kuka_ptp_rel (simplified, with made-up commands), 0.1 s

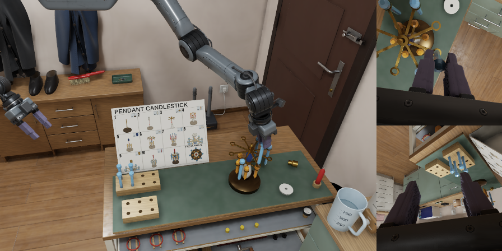R joints 12 55 -52 111 -37 -17 36, 349 -147 299, 21 57 -79, -94 34 0, 60. L joints 21 32 22 56 -17 -86 -84, 446 679 318, -12 28 -95, 93 37 -1, 19. Torso joints 772. Base. Camera 1217 373 1016, -78 3 -63, 3 100 2

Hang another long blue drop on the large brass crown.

L: PTP_REL {A1 0.33, A2 0.15, A3 -0.92, A4 -1.84, A5 0.39, A6 1.60, A7 0.19}
L: GRIP(10.0)
